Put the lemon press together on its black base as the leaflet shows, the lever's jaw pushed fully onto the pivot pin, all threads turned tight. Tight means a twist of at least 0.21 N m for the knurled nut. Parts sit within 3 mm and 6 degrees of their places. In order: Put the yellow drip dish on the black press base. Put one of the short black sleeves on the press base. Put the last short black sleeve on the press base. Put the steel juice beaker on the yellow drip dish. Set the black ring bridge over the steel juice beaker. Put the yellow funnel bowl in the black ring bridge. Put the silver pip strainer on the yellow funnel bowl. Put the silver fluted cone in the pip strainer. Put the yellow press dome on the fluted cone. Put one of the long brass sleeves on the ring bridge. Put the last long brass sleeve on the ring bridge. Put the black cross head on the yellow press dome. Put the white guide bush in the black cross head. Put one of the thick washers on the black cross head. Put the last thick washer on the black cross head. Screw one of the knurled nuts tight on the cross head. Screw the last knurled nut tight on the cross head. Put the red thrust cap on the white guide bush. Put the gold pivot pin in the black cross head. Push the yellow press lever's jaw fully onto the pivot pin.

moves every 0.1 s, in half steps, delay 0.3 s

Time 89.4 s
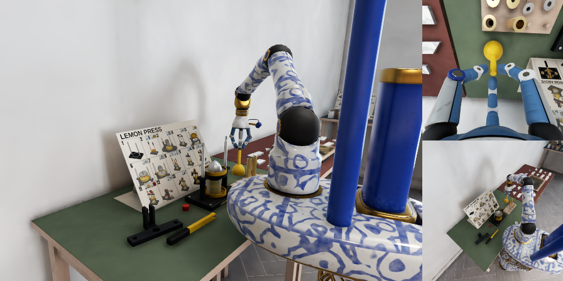C514 R538589577499600500409500459019t500483647i515509647m484509647e559489507

Rt500501500i500500499m504497500
Rt500506497i491495495m507496496
Rt500511494i484491491m513493492
Rt500512493i483490490m514492491
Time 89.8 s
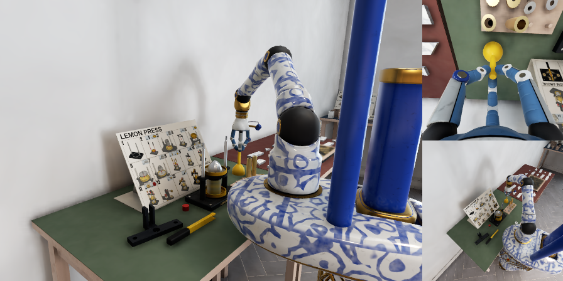C514 R538591577499600501409500459011t500488648i512507648m488507647e559490507

Ri485491491
R500496500t500511494
R500484500
R500472500m514493491
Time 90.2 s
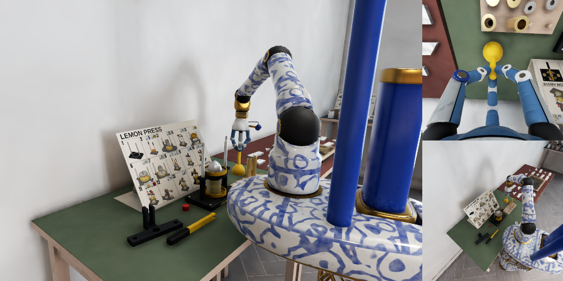C514 R537591577499600500409500459008t500489646i510507646m489506646e559490507

R500470500
R500474500i485490491m515493491
R500484500t500513493i483489489m517492490
Rt500515492i481488487m519491488
